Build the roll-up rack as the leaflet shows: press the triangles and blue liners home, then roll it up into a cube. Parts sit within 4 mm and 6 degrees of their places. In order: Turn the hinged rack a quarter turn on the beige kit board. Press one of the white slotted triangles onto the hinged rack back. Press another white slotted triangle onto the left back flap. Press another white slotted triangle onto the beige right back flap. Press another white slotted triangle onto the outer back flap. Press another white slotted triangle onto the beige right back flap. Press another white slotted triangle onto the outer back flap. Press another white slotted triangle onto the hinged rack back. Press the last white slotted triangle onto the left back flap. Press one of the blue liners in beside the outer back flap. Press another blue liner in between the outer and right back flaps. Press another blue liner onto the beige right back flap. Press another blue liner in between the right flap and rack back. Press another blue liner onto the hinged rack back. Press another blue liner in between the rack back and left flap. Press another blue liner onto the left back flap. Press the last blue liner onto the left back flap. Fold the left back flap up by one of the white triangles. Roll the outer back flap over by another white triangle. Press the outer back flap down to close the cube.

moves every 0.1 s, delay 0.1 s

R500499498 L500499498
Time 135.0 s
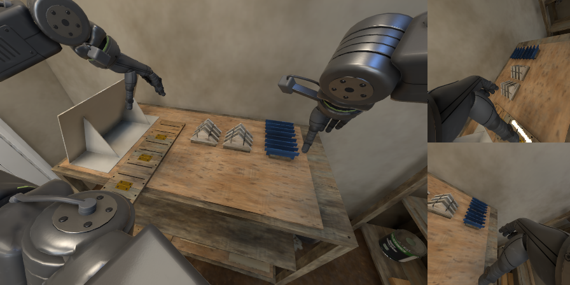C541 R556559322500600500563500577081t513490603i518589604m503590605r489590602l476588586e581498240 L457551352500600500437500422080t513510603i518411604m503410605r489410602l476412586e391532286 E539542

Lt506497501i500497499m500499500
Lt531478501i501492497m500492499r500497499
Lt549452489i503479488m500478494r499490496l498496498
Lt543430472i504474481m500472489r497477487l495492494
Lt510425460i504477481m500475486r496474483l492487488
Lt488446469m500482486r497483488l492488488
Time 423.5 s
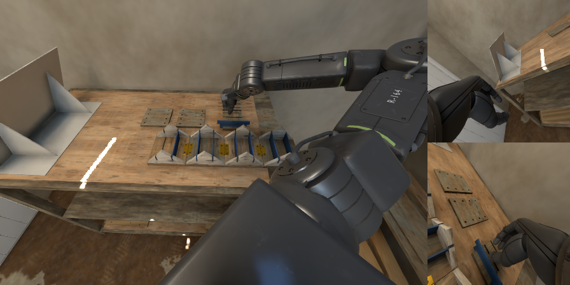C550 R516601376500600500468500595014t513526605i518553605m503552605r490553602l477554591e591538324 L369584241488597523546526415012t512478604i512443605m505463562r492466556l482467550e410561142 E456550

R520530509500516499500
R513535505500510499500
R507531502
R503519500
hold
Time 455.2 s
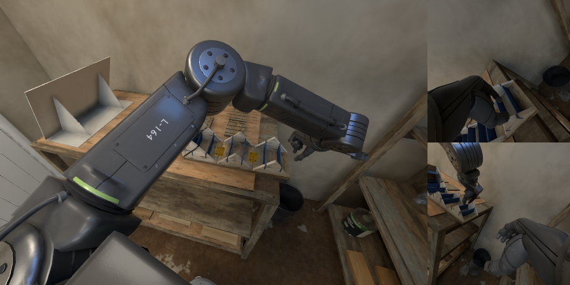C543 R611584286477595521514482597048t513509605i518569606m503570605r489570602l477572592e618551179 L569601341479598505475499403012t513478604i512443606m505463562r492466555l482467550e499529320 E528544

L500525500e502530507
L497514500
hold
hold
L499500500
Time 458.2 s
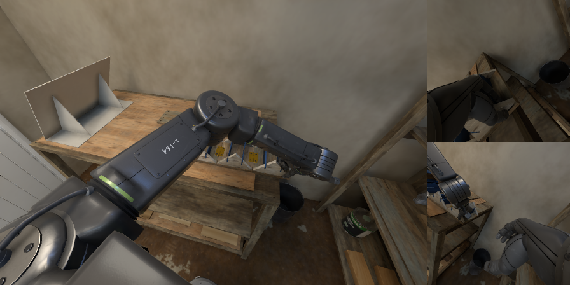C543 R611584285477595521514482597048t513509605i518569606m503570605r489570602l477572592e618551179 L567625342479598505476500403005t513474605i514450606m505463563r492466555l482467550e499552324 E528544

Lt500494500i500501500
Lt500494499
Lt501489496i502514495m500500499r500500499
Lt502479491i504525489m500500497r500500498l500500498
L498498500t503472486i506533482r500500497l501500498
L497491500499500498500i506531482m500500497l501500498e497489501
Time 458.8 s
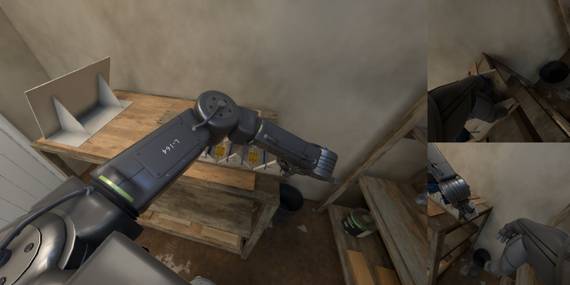C543 R611584285477595521514482597048t513509605i518569606m503570605r489570602l477572592e618551179 L567625342479598505476500403000t513471605i514452606m505463561r492466555l482467549e499552324 E528544

L495481500499500495500t503471486m500500497r500500498l501500498e493478503
L490469501499500493500r500500498l500500498e487463504
L484461503498500493500i506530483m500500497r500500498l500500498e480459506
L478457505498500493500e470461509
L474457506498500494500m500500498r500500498l500500498e465467510
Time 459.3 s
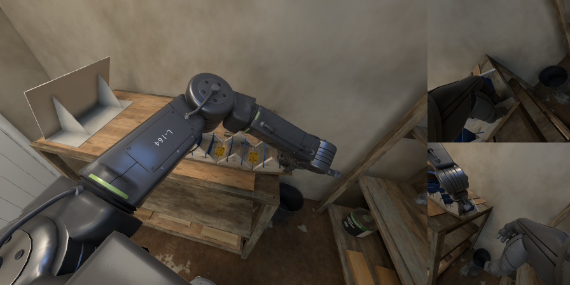C543 R610584285477595521514482597048t513509605i518569606m503570605r489570602l477572592e618551179 L564617342486599504475500403000t513471605i514454606m505463557r492467551l483467546e495542326 E528544

L471459507498500494500m500500498r500500498e460473511
L470460507498500493500e459469507
L469458507498500490500e456467504
R498499499 L469458507497500488500m500499498r500499499l500499499e451470502
R490499502501499499500 L468459506497500489500e448477502
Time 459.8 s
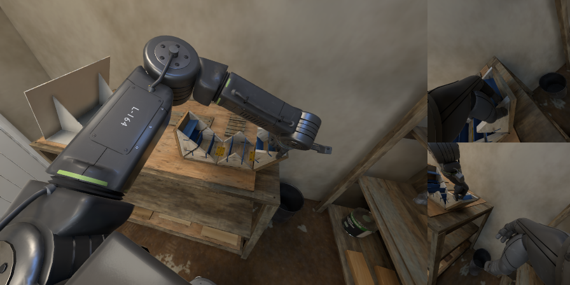C543 R611584285477595521514482597048t513509605i518569606m503570605r489570602l477572592e618551179 L554600345497600501475500403000t513471605i514454606m505463554r492467549l482467544e478528329 E528544

R480498507503498499500 L467460507497500491500e449484501
R464497514506497498500 L465462508497500491500e448488500
R451497520508496498500 L464464508498500491500r500499499l500499500e447492498
R440496524509495497500 L462467508497500491500e444500498
R435496526510495497500 L460470509497500490500
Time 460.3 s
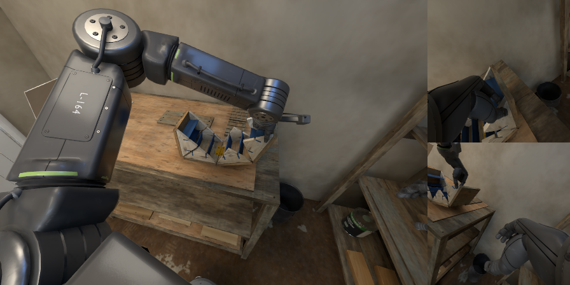C543 R601584290478594525510477597048t513509605i518569606m503570605r489570602l477572592e620554182 L541584348512599497475500403001t513471605i514454606m505462553r492466548l482466543e456521330 E528544

R433495527511495497500 L457473510497500489500
R433495527511494498500 L456476510497500488500
R432495527511494498500 L454479511497500486500t504470485r499499499l500499499
R433495527511494497500 L453483511496500485500
R433496527511494497500 L453486511496500485500
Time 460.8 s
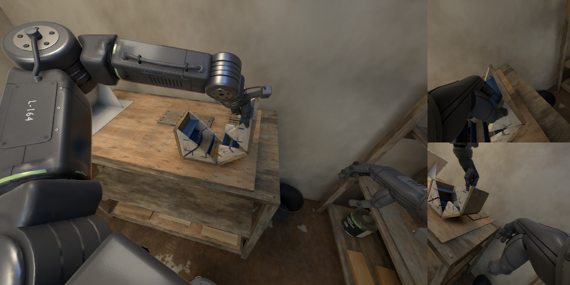C543 R575582302479591536502463593048t513509605i518569606m503570605r489570602l477572592e623573203 L525573352529596493475500403001t513471605i514454606m505462553r492465547l482465543e430525327 E528544

R433495527512495497500 L453489511496500484500
R433496527511495497500 L453493510496500484500
R433496527511494497500e465528569 L453496510496500484500
R434496527511494497500e461523564 L454499510496500484500
R434496526511494497500e457519559 L454502510496500484500
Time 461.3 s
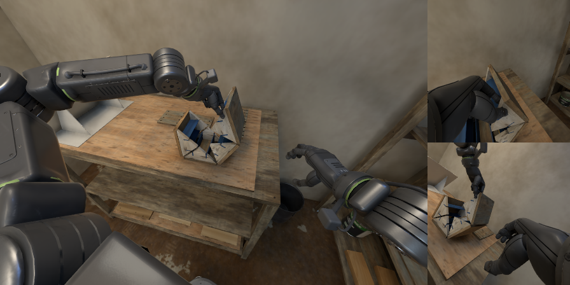C543 R547581314480585548492450586048t513509605i518569606m503570605r489570602l477572592e613589234 L506569357550586487475500403000t513471605i514454606m505462553r491464547l481464542e406539317 E528544

R436496526510495498500e455516554 L455505510496500484500
R438497527509495498500e453512548 L456509509496500484500
R441499528508496498500e454508543 L460512508496500484500
R444500529506497499500 L464514507496500484500
R448502529505498499500 L469517506496500484500
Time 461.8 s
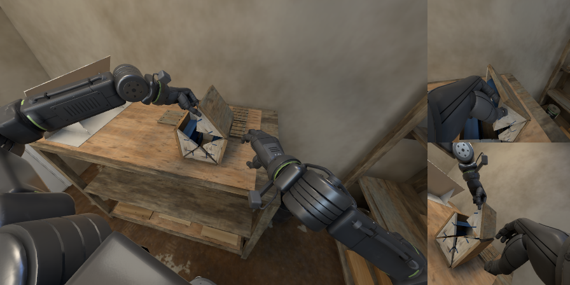C543 R521579327479579558484439578048t513509605i518569606m503570605r489570602l477572592e595595257 L488572362569570482475500403000t513471605i514454606m505462553r491464547l481464542e392553303 E528544

R452503529 L474518505496500484500
R455504529 L480518503496500484500
R456504530501499500500e461493524 L484519502496500485500
R457504530e466483526 L488519501496500485500
R459504529e473474526 L491518500497499485500
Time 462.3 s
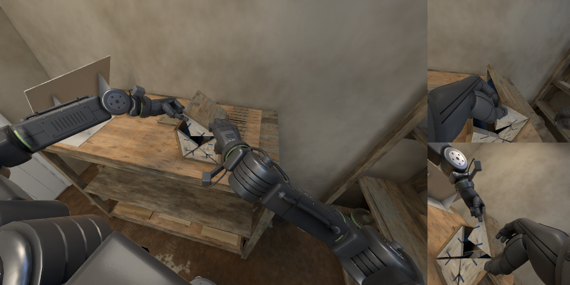C543 R500580340479577560482436575048t513509605i518569606m503570605r489570602l477572592e577596270 L478579364583551478475499403000t513471605i514454606m505462553r491464547l481464542e388560294 E528544

R466504525e479471523 L493515500497499487500
R475502519e485473518 L495512499498500490500
R486501511e492481511 L497507499499500494500
hold
R500500501
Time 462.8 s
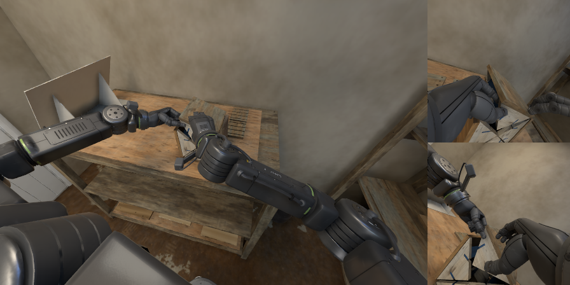C543 R486582350478577561482436574048t513509605i518569606m503570605r489570602l477572592e568586279 L476585365591534477475500403000t513471605i514454606m505462553r491464547l481464542e387564292 E528544

hold
hold
hold
hold
hold
R501499498
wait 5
Lt505471485i506529483
hold
R500499502
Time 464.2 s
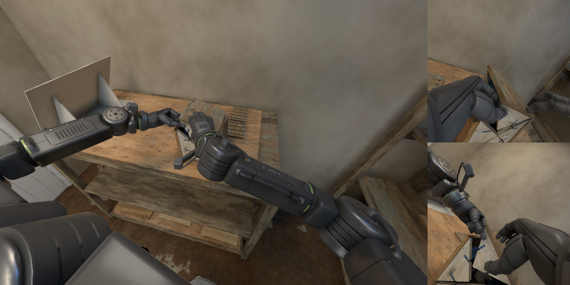C543 R486582350478577561482436575048t513509605i518569606m503570605r489570602l477572592e568585279 L476585365591534477475500403000t513471605i514454606m505462553r491464547l481464542e387565292 E528544

R497499511e497486507
R495499520e494478511
R493499527500501500500e490472513
R494498527e490473511
R496497522e490477509
